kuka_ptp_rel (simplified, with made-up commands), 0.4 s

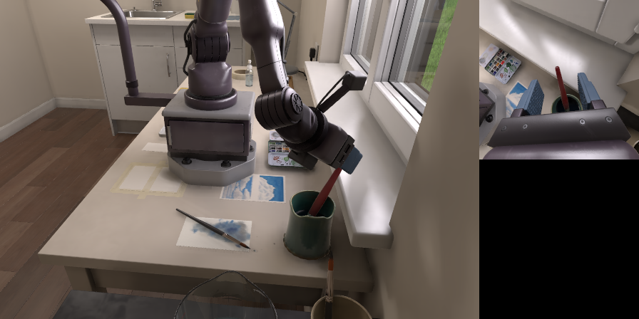R joints -21 37 4 112 53 64 35, 253 263 185, -52 58 -63, 75 67 0, 60. Camera 760 147 459, -86 -9 -50, -10 99 0

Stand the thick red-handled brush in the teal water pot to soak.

PTP_REL {A1 -3.25, A2 -11.42, A3 -3.26, A4 -1.32, A5 -9.38, A6 2.24, A7 11.87}
